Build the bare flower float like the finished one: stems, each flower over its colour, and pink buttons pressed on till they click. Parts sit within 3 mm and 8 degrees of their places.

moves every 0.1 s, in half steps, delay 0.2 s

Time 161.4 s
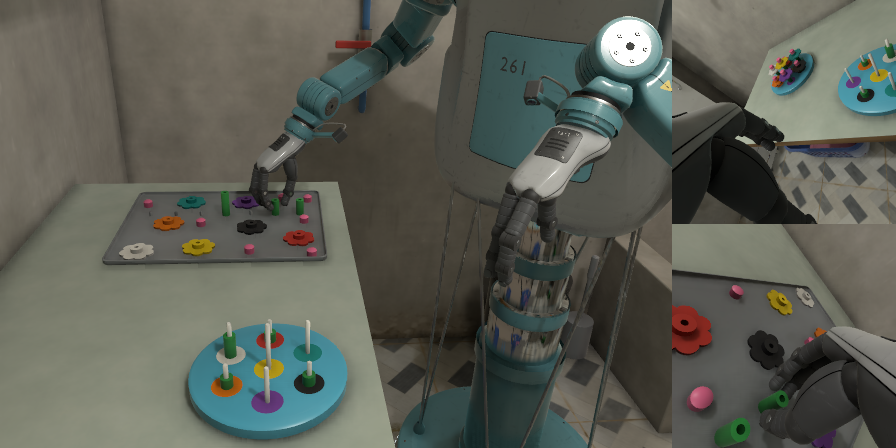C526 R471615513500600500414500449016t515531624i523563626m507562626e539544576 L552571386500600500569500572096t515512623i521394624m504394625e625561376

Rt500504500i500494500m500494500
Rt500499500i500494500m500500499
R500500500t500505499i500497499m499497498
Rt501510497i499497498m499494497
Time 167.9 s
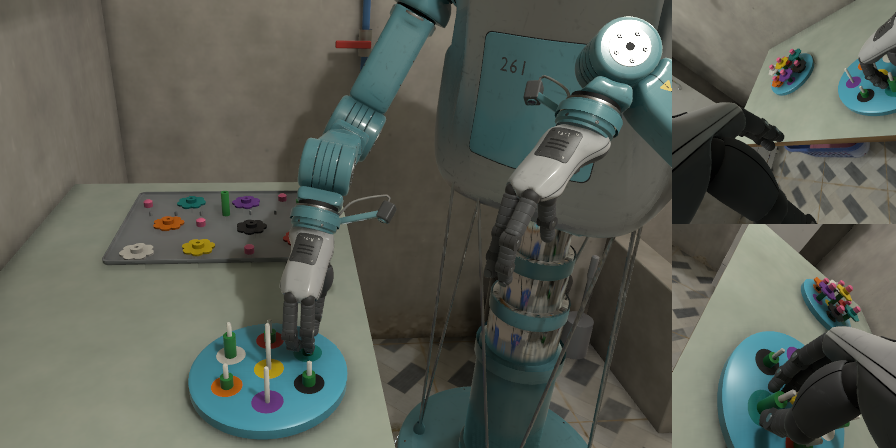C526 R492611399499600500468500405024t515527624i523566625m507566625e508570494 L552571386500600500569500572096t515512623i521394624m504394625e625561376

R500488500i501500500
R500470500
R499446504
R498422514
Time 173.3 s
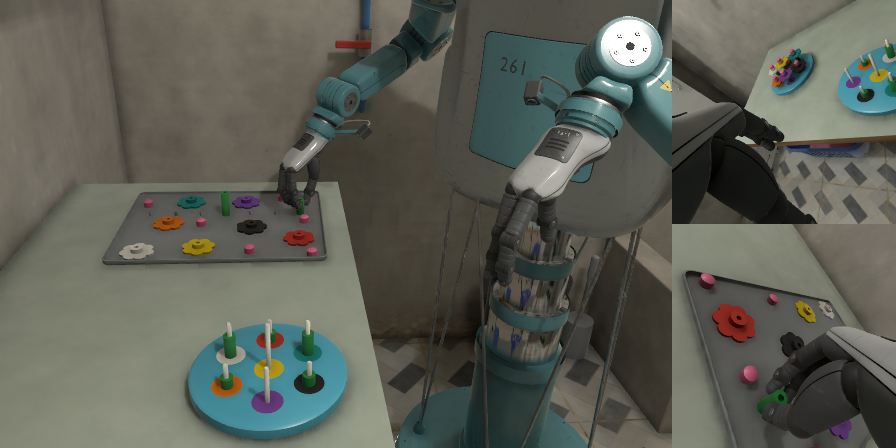C526 R483615515500600500422500438007t516536624i524558625m506557626e550540577 L552571386500600500569500572096t515512623i521394624m504394625e625561376

R498458460500498500500
R498454430500494500500
R499458406500490500500
R499466395500488500500
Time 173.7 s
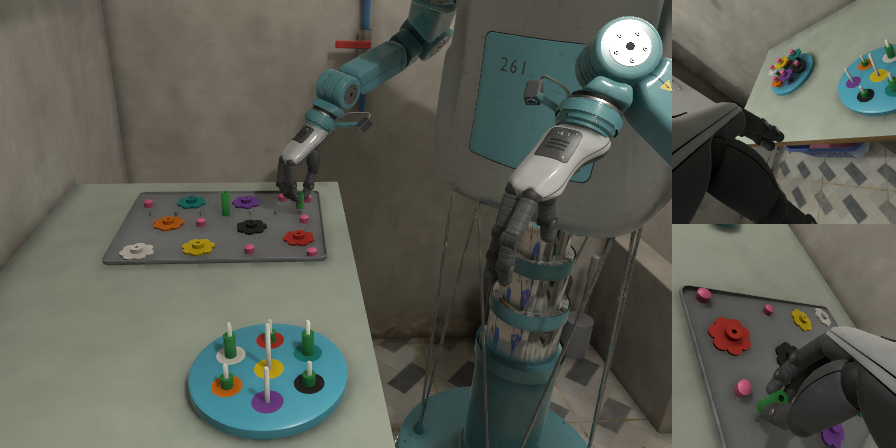C526 R483608509500600499422500437007t515536624i524558625m506557626e547543576 L552571386500600500569500572096t515512623i521394624m504394625e625561376

R497470393500486500500t501510496m500495497
R498472391500486500500t501511496i498494498m500494497
R498474389500486500500t501512496
R496478388500484500500
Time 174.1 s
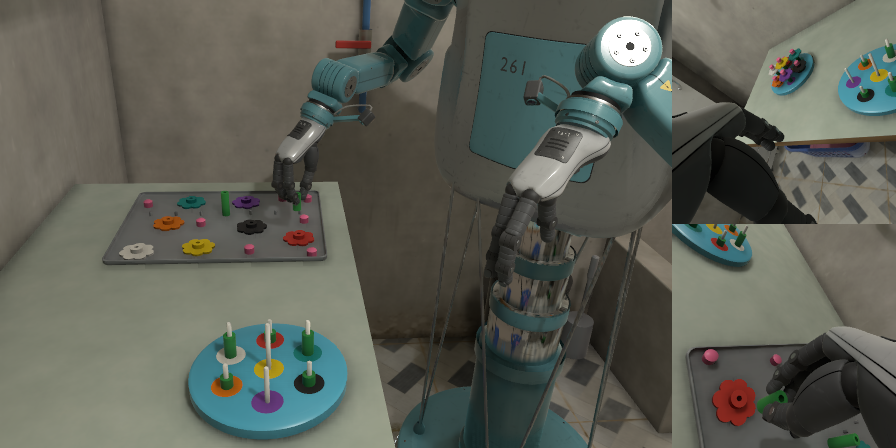C526 R483601487500600500428500430006t515536624i524558625m506557625e532556566 L552571386500600500569500572096t515512623i521394624m504394625e624561376

R496480388500484500500
R496480388498486499500
R498480389498486499500
R498480389498484499500
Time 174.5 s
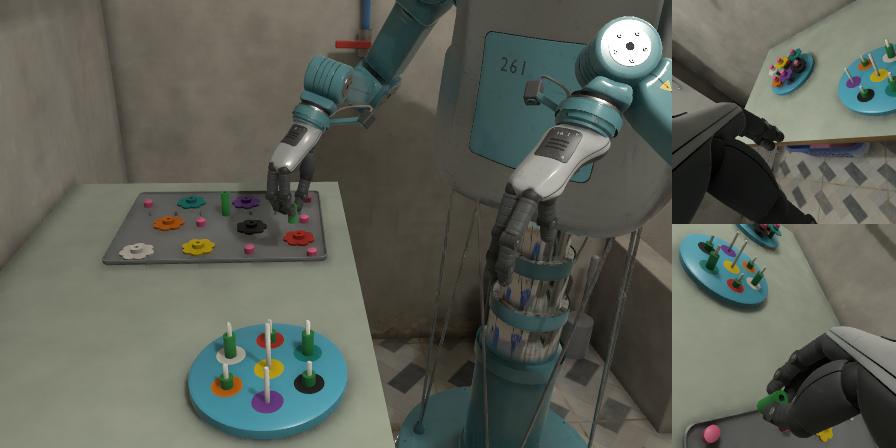C526 R483597466500600501435501424006t515536624i523558625m506557625e519564552 L552571386500600500569500572096t515512623i521394624m504394625e624561376

R497482386498484501500
R497484386498486501500
R498486389500486500500
R498488389498486499500
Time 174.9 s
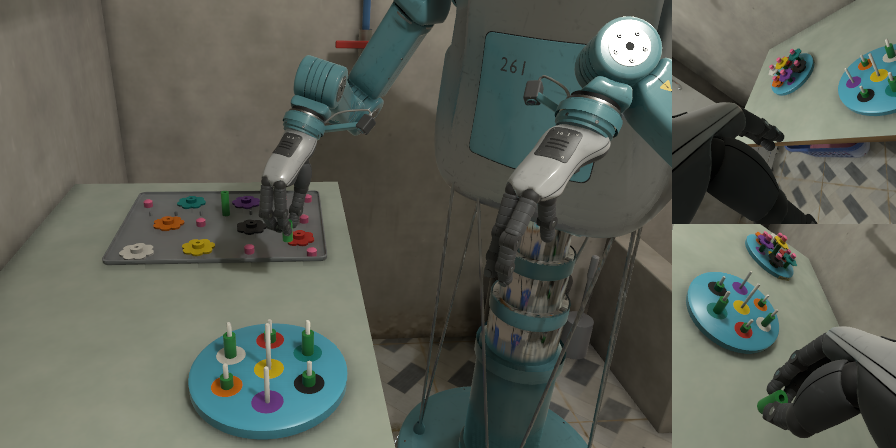C526 R482593439500600500445500416006t515536624i523558625m506557625e507571523 L552571386500600500569500572096t515512623i521394624m504394625e624561376

R498490389498484499500
R497492386498484499500
R497494386498486499500
R499498387498486501500
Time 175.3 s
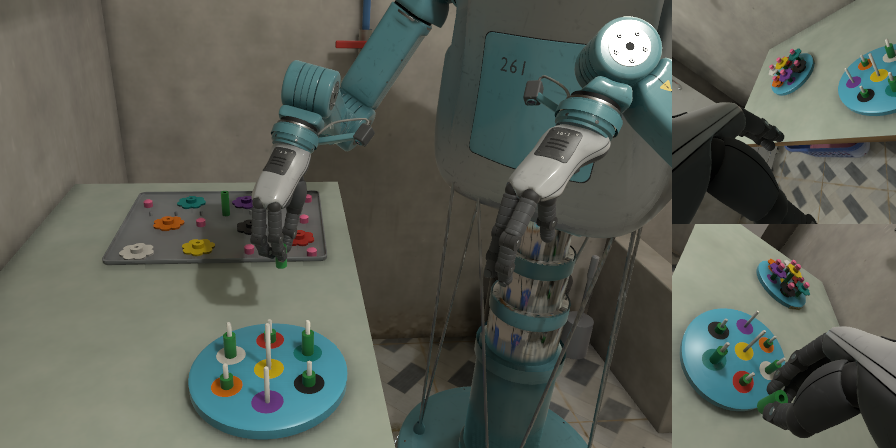C526 R482590415500600501455501411006t515536624i523558625m506557625e503569500 L552571386500600500569500572096t515512623i521394624m504394625e624561376

R498502389498486501500e483456413
R499510393498488499500e471442422
R496518403498492499500e487448425
R496524425
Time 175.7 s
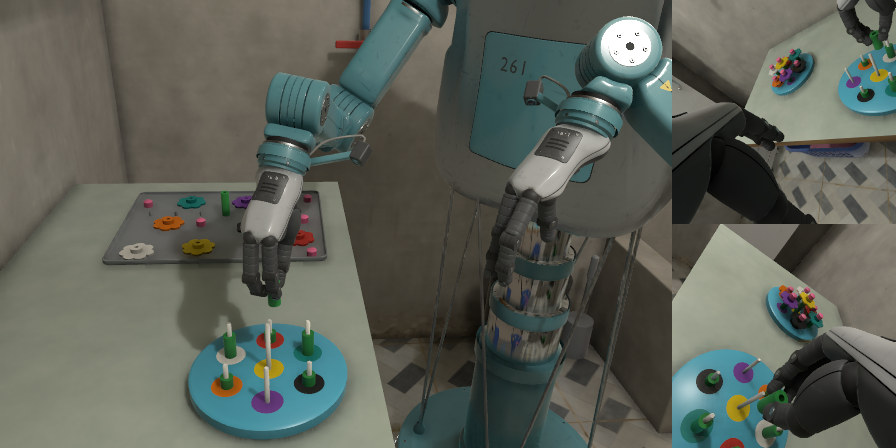C526 R482590391500600501465501406006t515536624i523558625m506557625e499559480 L552571386500600500569500572096t515512623i521394624m504394625e624561376

R499528454498498499500
R500524479
R499514496
hold
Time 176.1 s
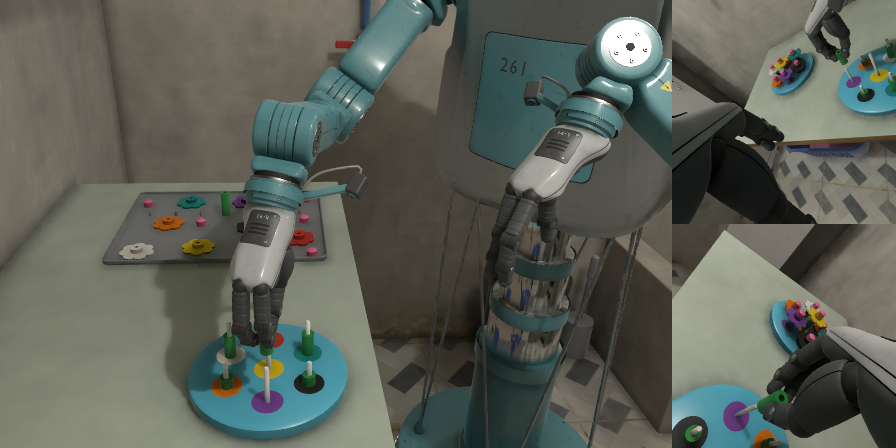C526 R481594377500600501468501405006t515536624i523558625m506557625e501554471 L552571386500600500569500572096t515512623i521394624m504394625e624561375

R500502500
hold
hold
hold
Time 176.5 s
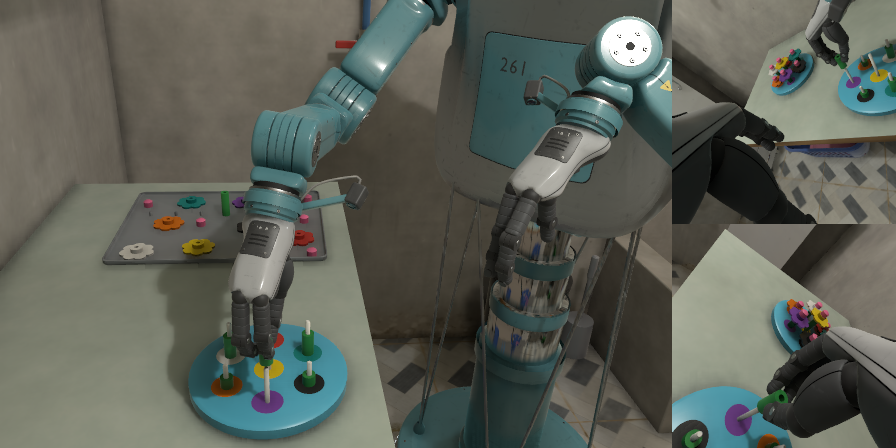C526 R481596377500600500468500405006t515536624i523558625m506557625e501554470 L552571386500600500569500572096t515512623i521394624m504394625e624561375

hold
R498504501
R498508501
R500512500
R500512500499500502500
R500510500
